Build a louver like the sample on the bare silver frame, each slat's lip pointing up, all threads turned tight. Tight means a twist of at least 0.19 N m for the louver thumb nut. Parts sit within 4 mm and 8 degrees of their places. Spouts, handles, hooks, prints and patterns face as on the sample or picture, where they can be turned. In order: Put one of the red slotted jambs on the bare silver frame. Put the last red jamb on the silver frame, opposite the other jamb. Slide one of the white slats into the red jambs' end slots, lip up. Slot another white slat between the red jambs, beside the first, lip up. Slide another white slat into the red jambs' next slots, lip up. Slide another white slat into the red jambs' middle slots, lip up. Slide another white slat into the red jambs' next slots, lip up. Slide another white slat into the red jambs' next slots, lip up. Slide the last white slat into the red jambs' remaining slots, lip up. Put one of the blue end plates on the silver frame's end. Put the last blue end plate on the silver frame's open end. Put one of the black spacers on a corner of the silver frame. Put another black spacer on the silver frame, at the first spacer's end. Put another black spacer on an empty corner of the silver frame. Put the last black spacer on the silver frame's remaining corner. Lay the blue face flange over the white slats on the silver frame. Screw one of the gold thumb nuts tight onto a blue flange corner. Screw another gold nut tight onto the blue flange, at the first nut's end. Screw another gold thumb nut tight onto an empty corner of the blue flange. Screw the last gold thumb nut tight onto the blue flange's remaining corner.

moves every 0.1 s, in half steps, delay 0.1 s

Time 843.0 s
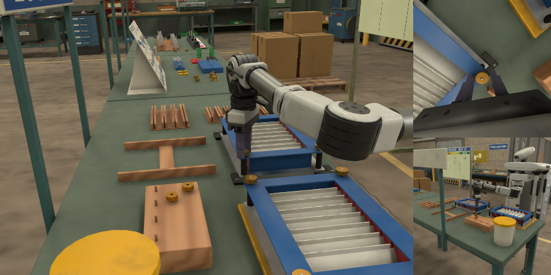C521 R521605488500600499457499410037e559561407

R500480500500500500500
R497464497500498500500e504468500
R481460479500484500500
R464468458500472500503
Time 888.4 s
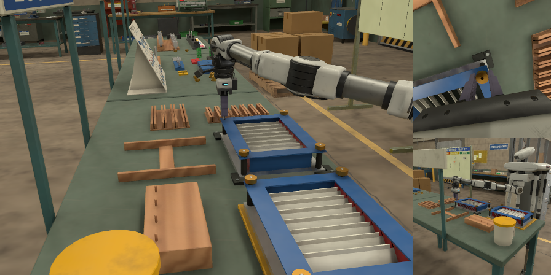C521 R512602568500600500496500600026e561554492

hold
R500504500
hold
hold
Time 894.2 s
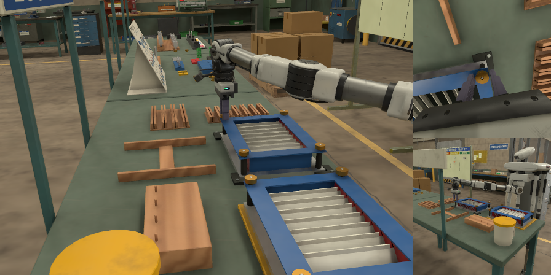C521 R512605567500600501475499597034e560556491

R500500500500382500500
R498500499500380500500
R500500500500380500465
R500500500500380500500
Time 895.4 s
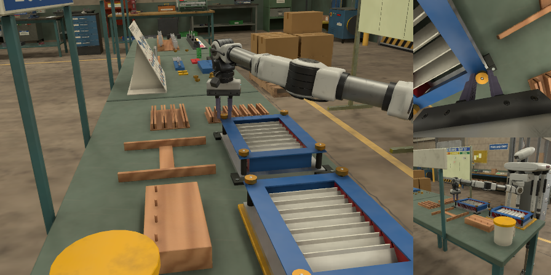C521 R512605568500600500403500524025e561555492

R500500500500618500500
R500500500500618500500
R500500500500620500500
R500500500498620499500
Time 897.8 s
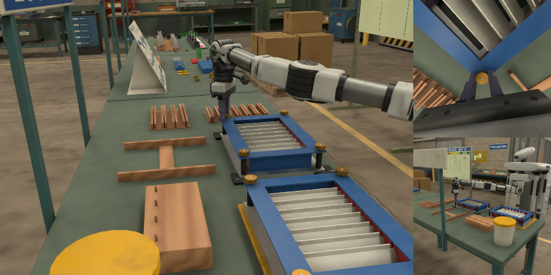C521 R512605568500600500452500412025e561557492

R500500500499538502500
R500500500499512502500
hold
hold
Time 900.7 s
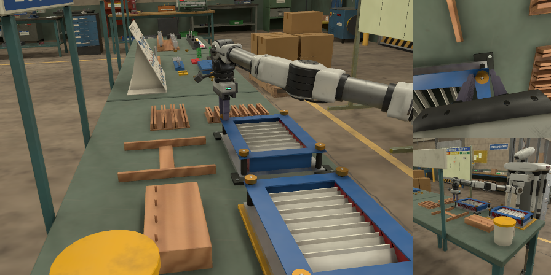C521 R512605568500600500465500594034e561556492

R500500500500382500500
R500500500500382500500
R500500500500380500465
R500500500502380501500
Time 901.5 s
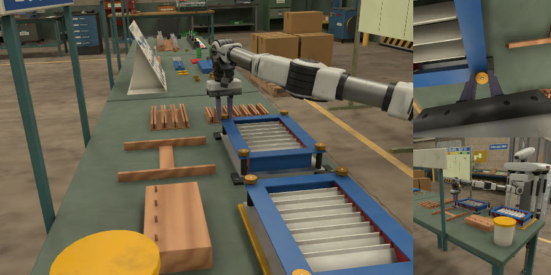C521 R512605568499600500403500476025e561555492

R500500500500588500500
R500500500500614500500
R500500500498620499500
R501500498498620499500
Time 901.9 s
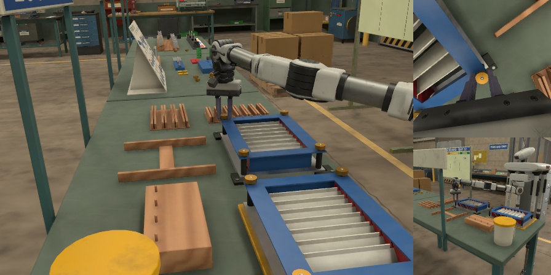C521 R512605568500600501406499534025e561556492

R500500500500618500500
R500500500500618500500
R500500500500618500500
R500500500498620499500
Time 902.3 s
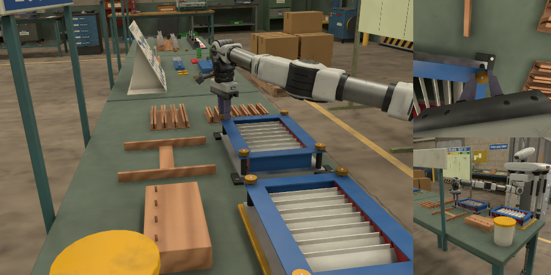C521 R512605568500600501462499592025e561556492

R500500500498620499500
R500500500498618499500
R500500500498618499500
R500500500498618499500
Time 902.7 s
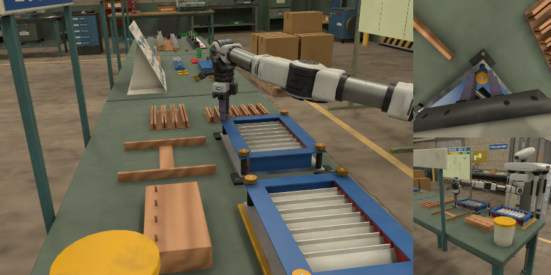C521 R512605568500600500542500591025e561556492

R500500500500618500500
R500500500500618500500
R500500500498620499500
R500500500498620499500
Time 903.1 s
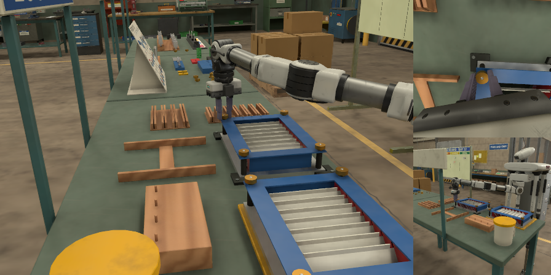C521 R512605568500600500595500530025e561557492

R500500500498618499500
R500500500500618500500
R500500500500618500500
R500500500500620500500
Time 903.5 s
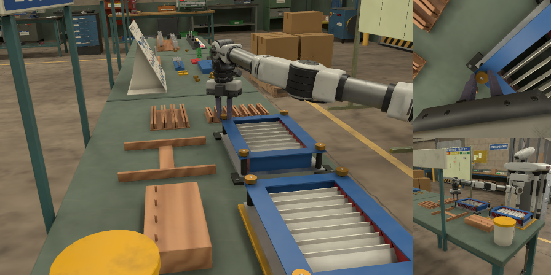C521 R512605568500600500587500450025e561557493

R500500500498620499500
R500500500498618499500
R500500500498618499500
R500500500498618499500
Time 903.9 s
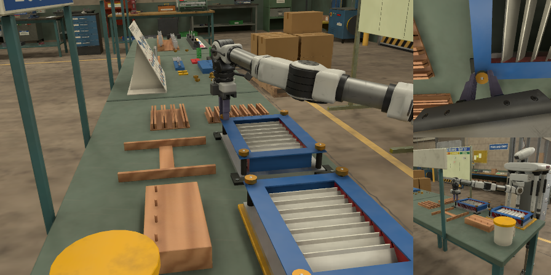C521 R512605568499600500522500402025e561557492

R500500500498618499500
R500500500498618499500
R500500500498612499510
R500500500498578499500
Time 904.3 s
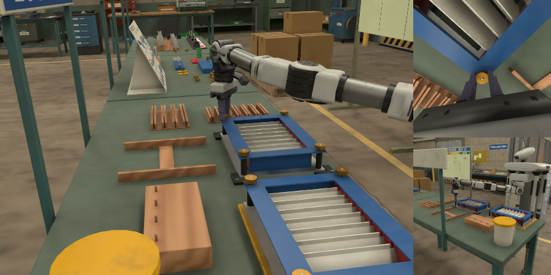C521 R512605568499600501443500418025e560557491

R500500500498538499500
R500500500497512501500
hold
hold
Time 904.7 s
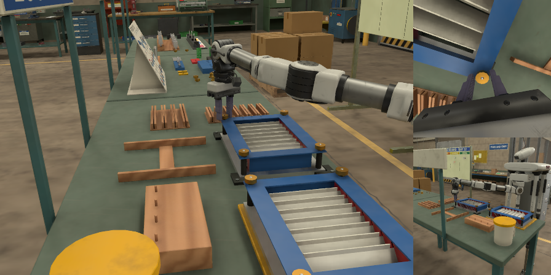C521 R512605568499600500424499436035e561557492

hold
hold
R500500500500456500500
R500500500500410500500
R500500500502386501500
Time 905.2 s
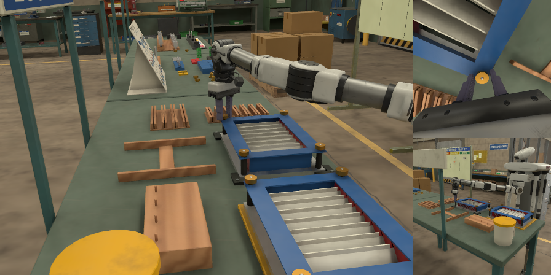C521 R512605568499600499437499422035e561557492

R500500500502386501500
R501500498502386501500
R500500500500384500500
R500500500500384500500
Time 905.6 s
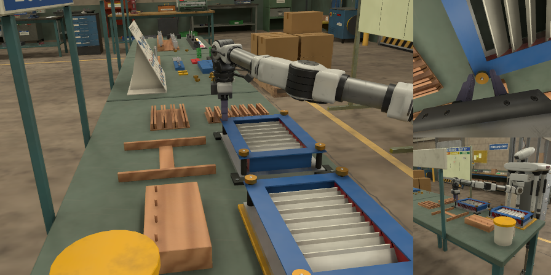C521 R512605567499600500512500401035e561557492

R500500500500386500500
R500500500502386501500
R500500500502384501500
R500500500500384500500
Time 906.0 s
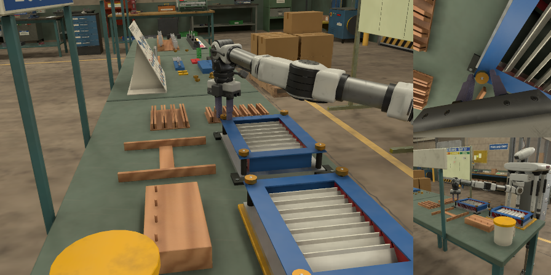C521 R512605568500600500580500440035e561557493

R500500500500386500500
R502500501500386500500
R500498500502384501500
R500498500502384501500
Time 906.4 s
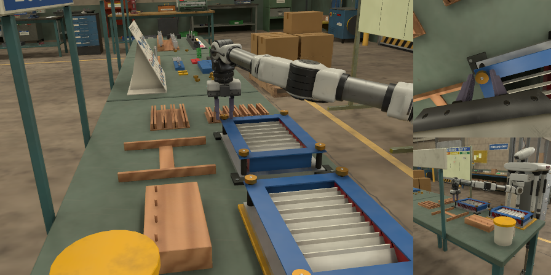C521 R512605568501600500599499516035e561556493

R500500500500386500500
R500500500500386500500
R500500500500392500465
R500500500500426500500
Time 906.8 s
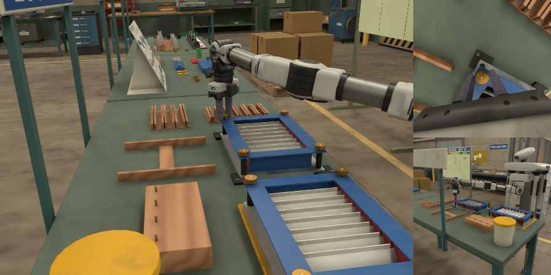C521 R512605568500600500557499582035e561556492

R500500500500466500500
R500500500
hold
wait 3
R500500500500544500500
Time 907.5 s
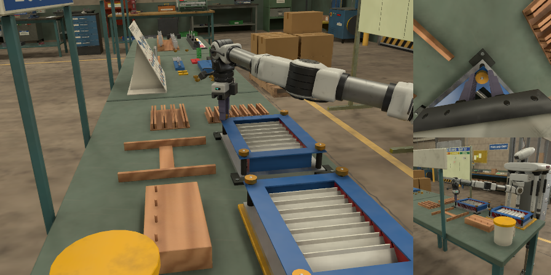C521 R512605568501600501536499593026e561556492

R500500500500588500500
R500500500500610500500
R500500500500612500500
R500500500500612500500
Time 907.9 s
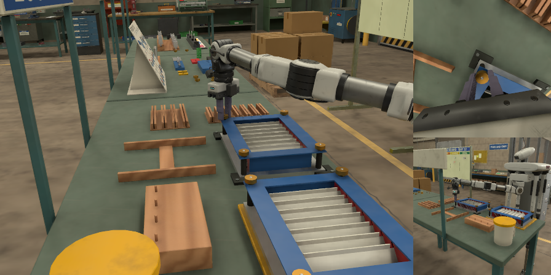C521 R512605568501600500575499566026e561556492

R500500500500612500500
R500500500500614500500
R500500500500614500500
R500500500500612500500
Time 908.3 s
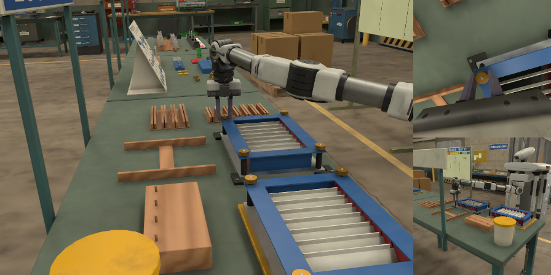C521 R512605568500600500600500493026e561556492

R500500500500608500500
R500500500500588500500
R500500500500564500500
R500500500500550500500
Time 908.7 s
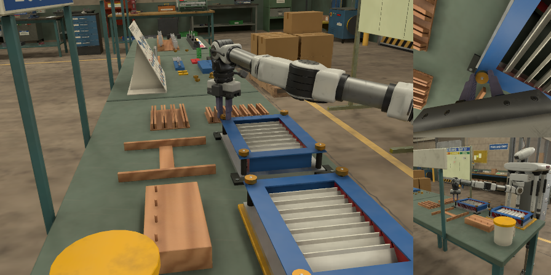C521 R512605568500600500570500429026e561556492

R500500500500548500500
R500500500500546500500
R500500500500546500500
R500500500500546500500
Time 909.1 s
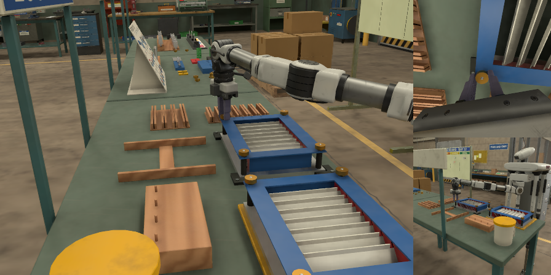C521 R512605568500600500542500409026e561557492

R500500500498546499500
R500500500498546499500
R500500500499548502500
R500500500499548502500
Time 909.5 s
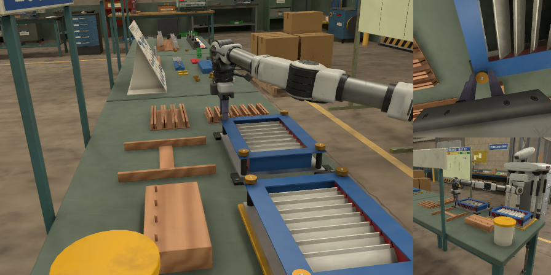C521 R512605568500600500511500401026e561557492

R500500500498546499500
R500500500500488500500
hold
hold
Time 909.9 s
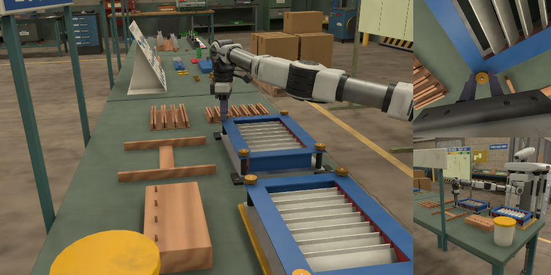C521 R512605568500600500491500400026e561557492

hold
hold
R500500500500514500500
R500500500500528500500
R500500500500526500500
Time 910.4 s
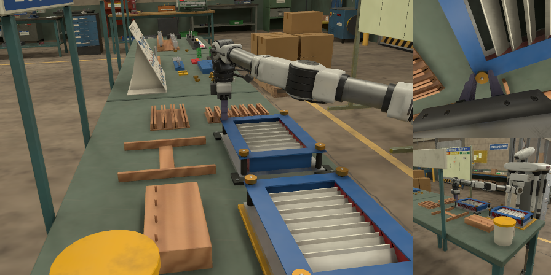C521 R512605568500600500497500400026e561557492

hold
hold
R500500500500504500511
hold
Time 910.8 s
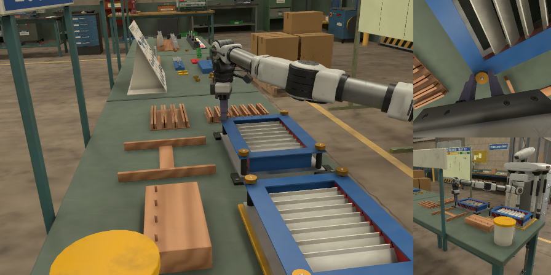C521 R512605568500600500487500401026e561557492

hold
hold
R500496500
R500478500
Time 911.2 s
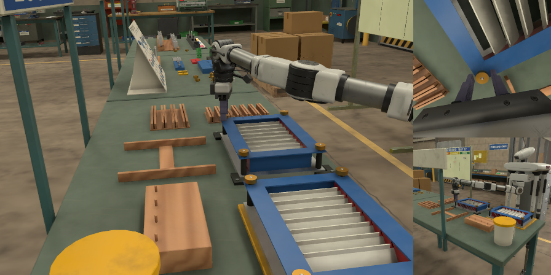C521 R512605568500600500485500401037e561557492

R500456500
R500426500
R500410500
R500418500
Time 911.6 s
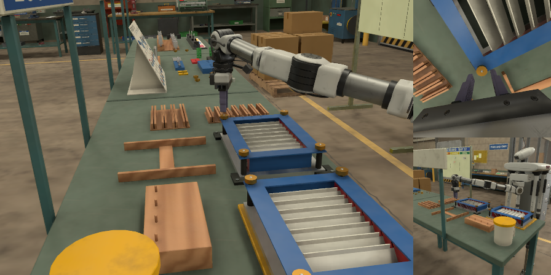C521 R512595568500600500485500401037e563553494

R500442500
R500472500
R500490500
R500500500
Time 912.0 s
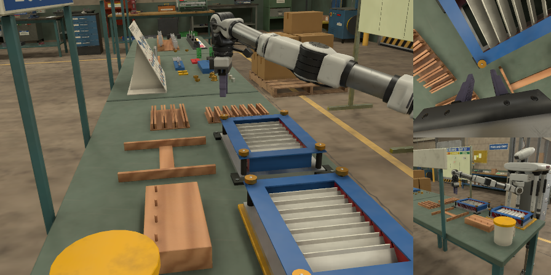C521 R512584568500600500485500401037e568547499

hold
hold
hold
hold
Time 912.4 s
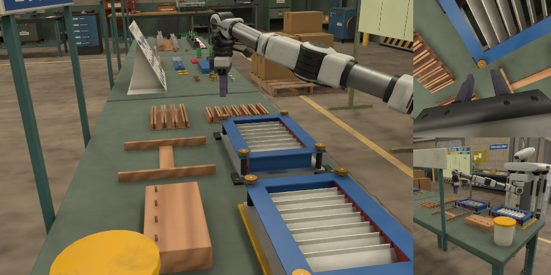C521 R512584568500600500485500401037e568547499

hold
hold
hold
hold
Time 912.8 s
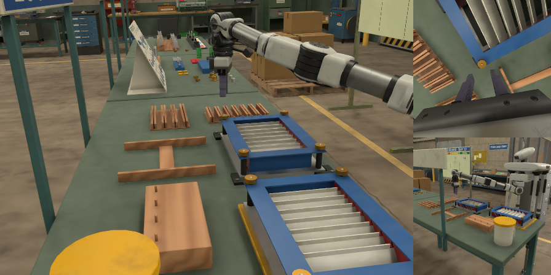C521 R512584568500600500485500401037e568547499

done
